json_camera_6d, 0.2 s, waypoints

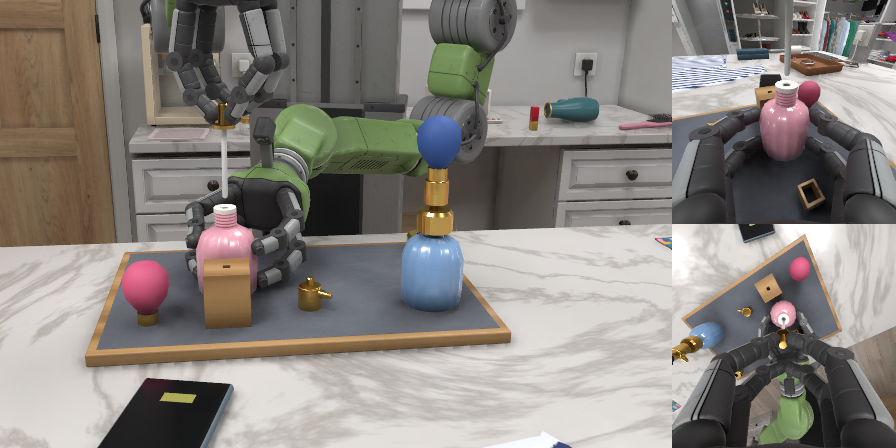R -97 -110 670, -1 95 31, -94 -11 32, 5, tips 18 -11 146, 18 10 146, -18 7 144, -18 -5 144. L -102 32 706, -23 53 -81, -97 -9 22, 49, tips 19 33 146, 18 -32 146, -18 -32 146, -18 33 146. Base. Camera 297, 1 -95 -31
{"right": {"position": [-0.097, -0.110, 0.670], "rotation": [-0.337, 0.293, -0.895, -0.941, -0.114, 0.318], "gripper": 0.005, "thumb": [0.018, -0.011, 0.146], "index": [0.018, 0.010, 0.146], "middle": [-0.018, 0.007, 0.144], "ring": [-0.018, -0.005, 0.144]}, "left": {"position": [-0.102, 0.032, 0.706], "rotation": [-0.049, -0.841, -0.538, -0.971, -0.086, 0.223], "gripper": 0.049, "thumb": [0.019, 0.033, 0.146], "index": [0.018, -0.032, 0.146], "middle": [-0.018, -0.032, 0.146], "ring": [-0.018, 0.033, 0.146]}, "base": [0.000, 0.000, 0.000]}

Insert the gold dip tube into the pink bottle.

{"right": {"position": [-0.097, -0.109, 0.669], "rotation": [-0.338, 0.300, -0.892, -0.941, -0.116, 0.318], "gripper": 0.000, "thumb": [0.018, -0.004, 0.143], "index": [0.018, -0.002, 0.141], "middle": [-0.018, 0.000, 0.141], "ring": [-0.018, 0.001, 0.141]}, "left": {"position": [-0.102, 0.032, 0.706], "rotation": [-0.047, -0.841, -0.538, -0.971, -0.088, 0.222], "gripper": 0.035, "thumb": [0.019, 0.011, 0.140], "index": [0.019, 0.001, 0.134], "middle": [-0.017, 0.001, 0.134], "ring": [-0.016, 0.000, 0.135]}, "base": [0.000, 0.000, 0.000]}
